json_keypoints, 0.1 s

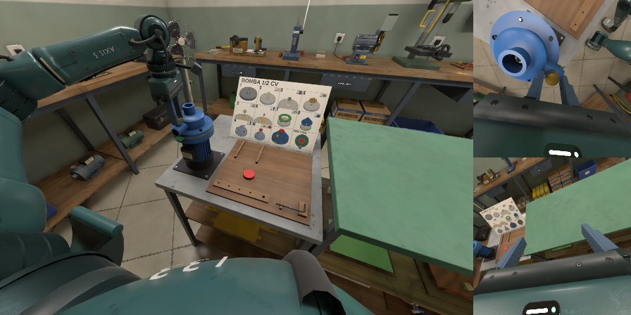R 214 -502 483, 86 4 -50, -3 -99 -14, 110. L 465 361 256, 0 -1 -100, -96 -30 1, 32. Base. Head 20 42. Camera 107 29 497, 69 26 -68, 35 -94 0
{"right": {"points": [110.4, -507.0, 543.2, 216.3, -437.6, 492.2, 211.8, -566.2, 473.5]}, "left": {"points": [465.2, 363.1, 376.1, 440.4, 353.8, 256.2, 489.7, 369.1, 255.9]}, "base": [0.0, 0.0, 0.000], "head": [0.355, 0.741]}

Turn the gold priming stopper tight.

{"left": {"points": [464.5, 363.0, 376.0, 446.9, 343.1, 256.1, 483.3, 379.8, 255.8]}, "base": [0.0, -0.1, 0.000], "head": [0.353, 0.741]}
